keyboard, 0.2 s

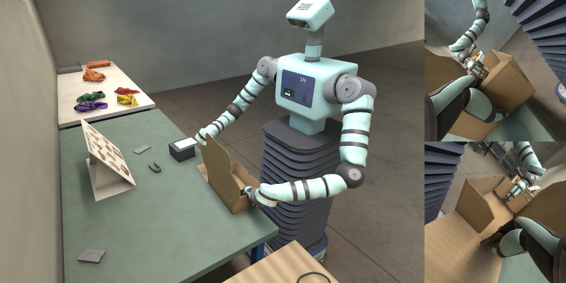R -10 770 1000, 0 100 0, 43 0 -90, 0, tips 12 35 104, 18 43 105, 6 47 105. L 126 767 802, -11 97 20, 45 23 -86, 36, tips 13 -19 105, 18 -67 104, 3 -68 105. Base. Camera 1576, -2 50 87, 100 4 0

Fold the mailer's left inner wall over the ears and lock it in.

L> k2 l1 x15
